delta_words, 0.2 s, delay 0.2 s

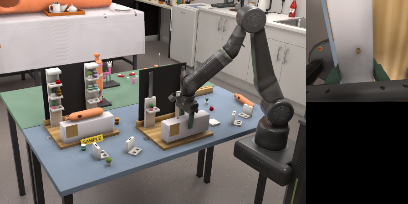R 179 758 1500, 0 100 0, -54 0 84, 58. Base. Camera 1607, 1 40 92, 100 -3 0

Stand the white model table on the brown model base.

R down 3 tipaway 0 close 8 B500500500
